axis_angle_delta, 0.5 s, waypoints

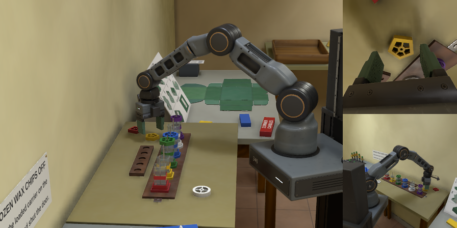R 452 -385 43, 0 0 -100, -96 -28 0, 69. Base. Camera 955 1569 758, -27 -91 -31, -95 30 -3

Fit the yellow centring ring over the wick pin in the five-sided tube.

position: 0.0 0.0 -3.0; rotation: -0.82 -0.57 0.05 0.1
